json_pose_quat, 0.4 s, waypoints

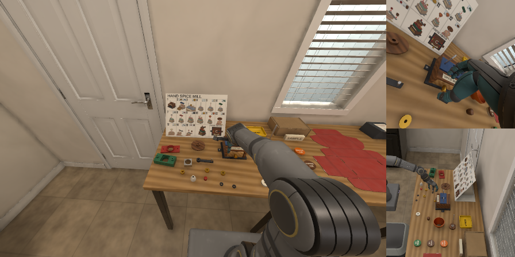R 500 1 131, 0 1 -100, 94 -34 0, 49, tips 13 9 104, 20 71 105, 5 71 105. Base. Camera 25 164 630, 78 5 -63, 6 -100 0
{"arm": {"position": [0.500, 0.001, 0.131], "rotation": [0.002, -0.818, -0.575, -0.002], "gripper": 0.049, "thumb": [0.013, 0.009, 0.104], "index": [0.020, 0.071, 0.105], "middle": [0.005, 0.071, 0.105]}, "base": [0.000, 0.000, 0.000]}

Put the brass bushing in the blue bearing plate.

{"arm": {"position": [0.420, 0.163, 0.092], "rotation": [0.004, -0.931, -0.365, -0.004], "gripper": 0.050, "thumb": [0.013, 0.008, 0.104], "index": [0.020, 0.070, 0.105]}}
